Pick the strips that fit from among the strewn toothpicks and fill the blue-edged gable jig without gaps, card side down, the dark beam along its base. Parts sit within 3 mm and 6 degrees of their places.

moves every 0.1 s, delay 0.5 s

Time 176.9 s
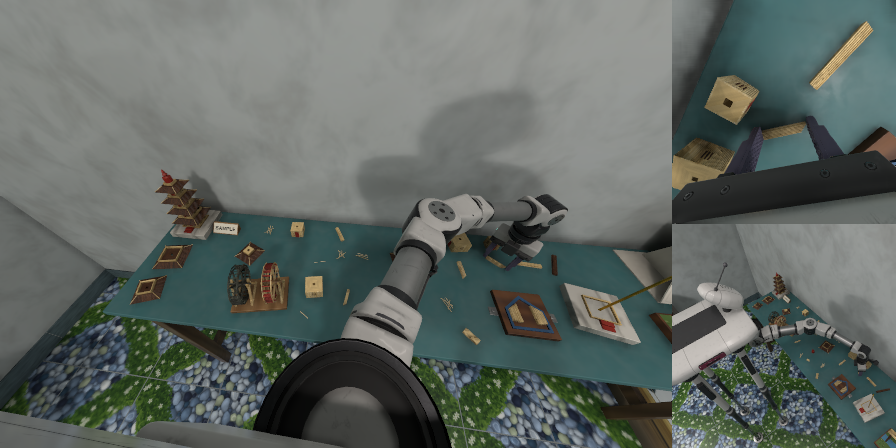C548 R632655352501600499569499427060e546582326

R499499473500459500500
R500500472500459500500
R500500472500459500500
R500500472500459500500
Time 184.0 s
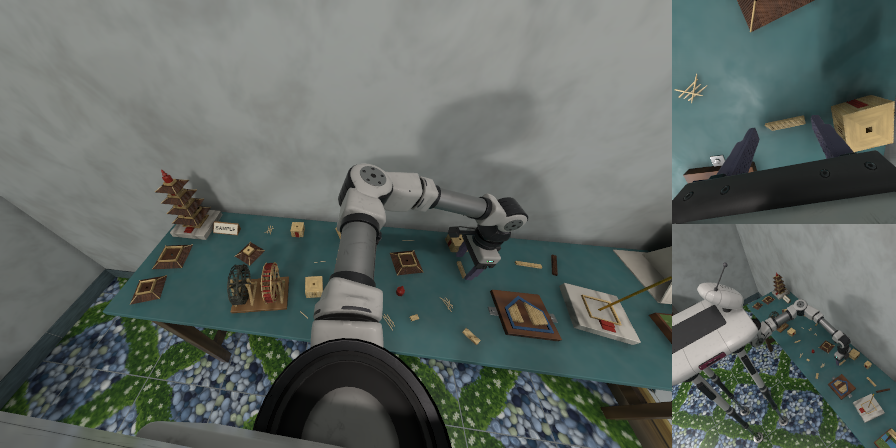C548 R600656345499600501503499600073e513574337

hold
R500500500500500500485
hold
hold
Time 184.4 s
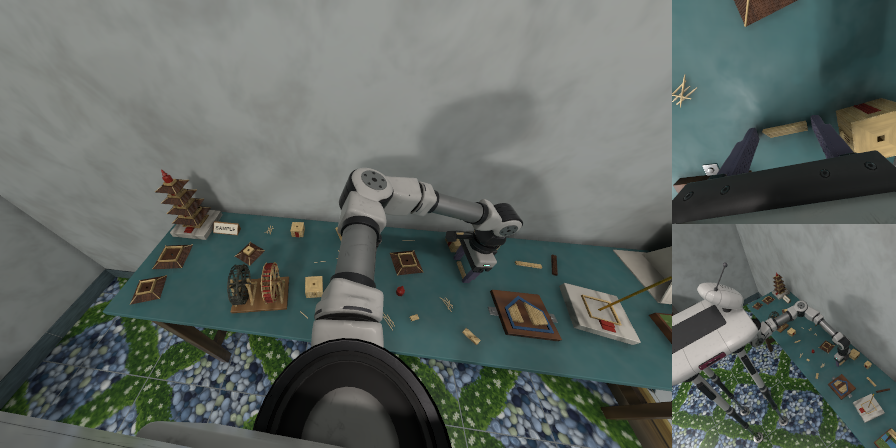C548 R600659345499600501503499600073e514575337

hold
hold
R500500500500500500496
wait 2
R500489500
R501476499500502500500
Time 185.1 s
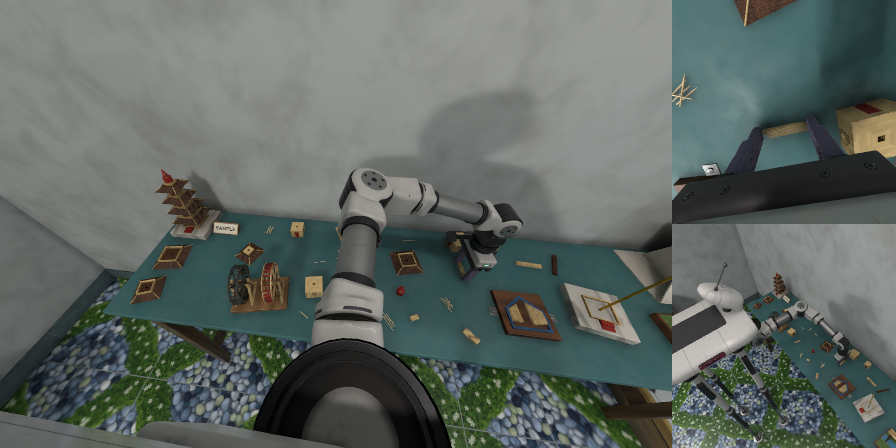C548 R600659345499600501503499600060e514575337

R504463495500511500500
R507459491500521500500
R510471488500530500500
R512486485499536500500
R514496483499540500500
R514499482500541500500
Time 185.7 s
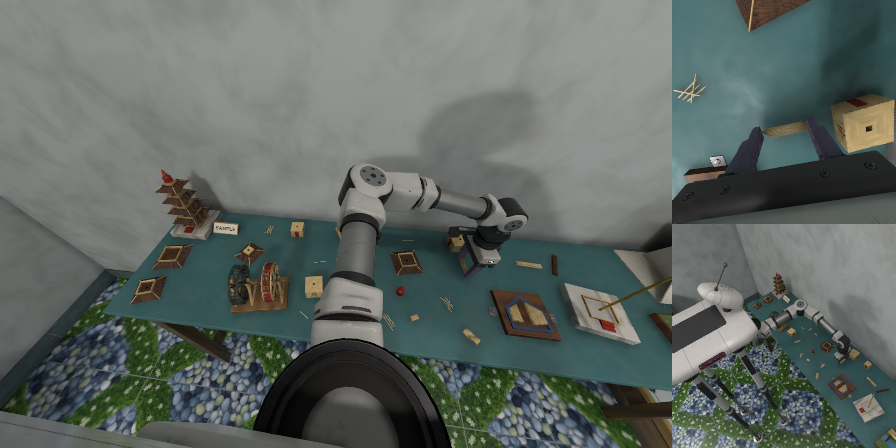C548 R601650344500600501509499600060e513570337

R514500483500540500500
R514500483500540500500
R513501483499540500500
R513501483499541500500
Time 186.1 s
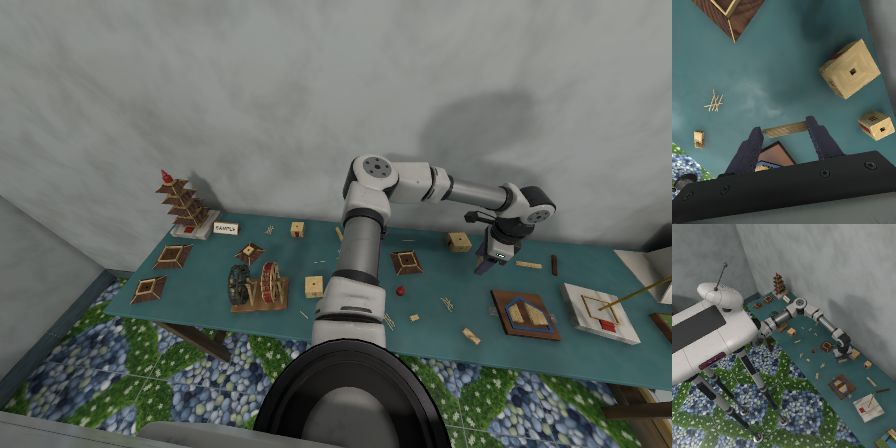C548 R606641338500600501556499583060e516568336

R513500483500540500500
R513500483500540500500
R513500483500540500500
R514500483499541500500
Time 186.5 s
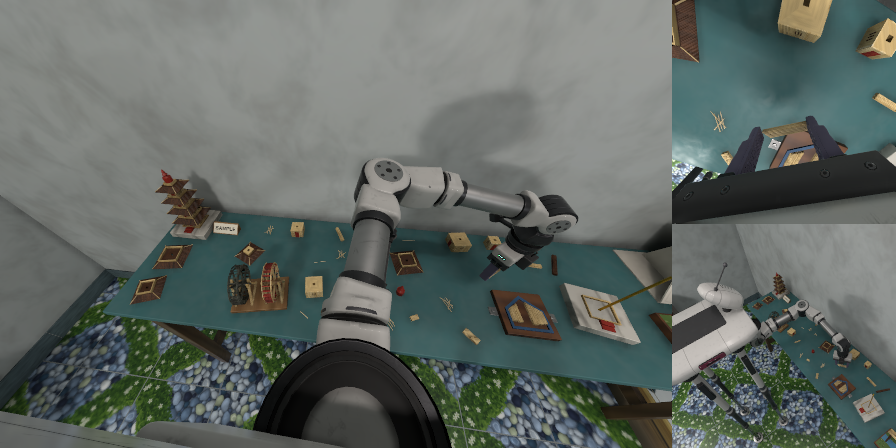C548 R611641331501600501593499537060e522569335

R514500483499541500500
R513500483500540500500
R513500483500540500500
R513500483500540500500
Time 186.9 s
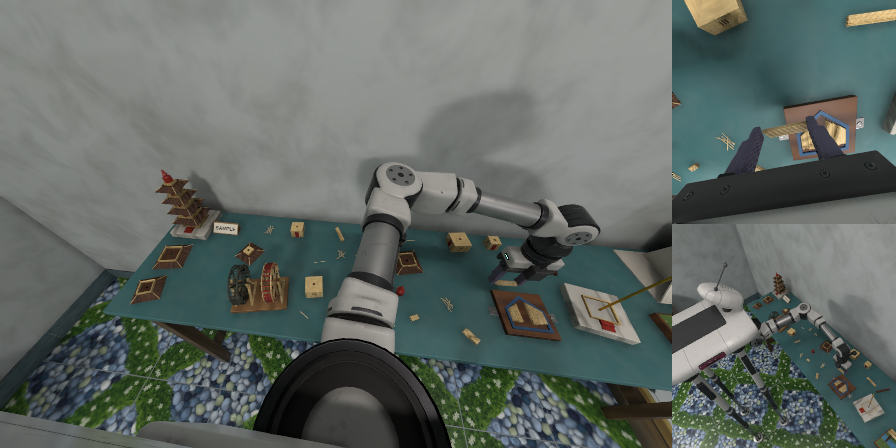C548 R617642324501600500598499479060e528571334

R512503484500540500500
R511507486500540500500
R509515489499538500500
R506520492499533500500
